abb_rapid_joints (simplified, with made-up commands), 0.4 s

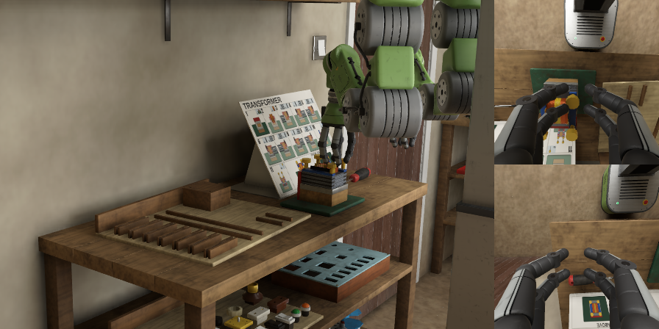R joints 51 -23 86 50 60 -148 -80, 332 -505 135, 0 0 -100, 0 100 0, 22, tips 18 -19 147, 18 19 147, -18 19 147, -18 -19 146. L joints -49 -17 88 41 60 -147 19, 352 -119 146, -1 1 -100, 0 100 1, 23, tips 18 19 147, 18 -20 146, -18 -20 146, -18 20 147. Torso joints 765. Base. Camera -513 1476 536, 57 -79 -22, -81 -59 2
T_ROB_R: MoveAbsJ [50.6,-23.1,85.8,50.2,60.4,-148.4,-80.0], v10, fine, tool0;
T_ROB_R: g_MoveTo 22.3;
T_ROB_R: Set_thumb [18.3,-19.1,146.7];
T_ROB_R: Set_index [18.4,19.2,146.5];
T_ROB_R: Set_middle [-18.4,19.0,146.9];
T_ROB_R: Set_ring [-18.4,-18.8,146.4];
T_ROB_L: MoveAbsJ [-49.4,-17.1,87.6,41.3,59.5,-147.5,19.2], v10, fine, tool0;
T_ROB_L: g_MoveTo 23.1;
T_ROB_L: Set_thumb [18.4,19.2,146.8];
T_ROB_L: Set_index [18.4,-19.8,146.4];
T_ROB_L: Set_middle [-18.4,-19.6,146.4];
T_ROB_L: Set_ring [-18.4,19.7,146.6];
Set_torso [765.1];
Set_base [0.0,0.0,0.0];

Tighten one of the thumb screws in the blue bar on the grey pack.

T_ROB_R: g_MoveTo 22.6;
T_ROB_R: Set_thumb [18.3,-19.9,146.3];
T_ROB_R: Set_index [18.4,19.5,146.6];
T_ROB_R: Set_middle [-18.4,19.1,146.6];
T_ROB_R: Set_ring [-18.4,-18.9,147.0];
T_ROB_L: MoveAbsJ [-49.1,-17.8,88.1,41.6,59.1,-146.5,70.3], v10, fine, tool0;
T_ROB_L: Set_thumb [18.4,18.9,146.9];
T_ROB_L: Set_index [18.4,-19.9,146.3];
T_ROB_L: Set_middle [-18.4,-19.9,147.1];
T_ROB_L: Set_ring [-18.4,19.0,146.8];
Set_base [0.0,-0.2,0.0];
